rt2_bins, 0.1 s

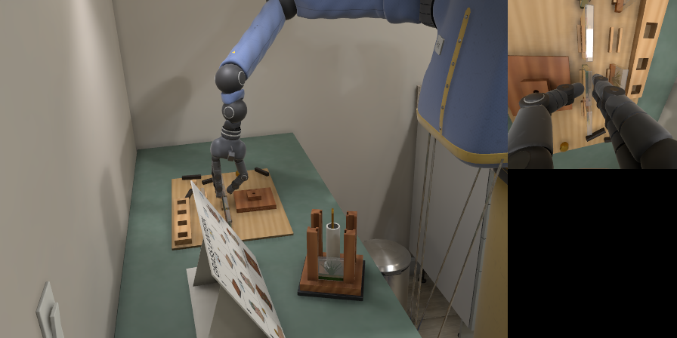R 746 -274 81, 22 0 -98, 98 2 22, 12, tips 0 -26 174, 15 8 189, -15 10 189. Base. Camera 707 1293 850, -4 -91 -41, -100 7 -6

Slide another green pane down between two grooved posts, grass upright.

0 128 128 123 128 128 128 232 128 126 130 128 128 128 128 128 128 128 128 128
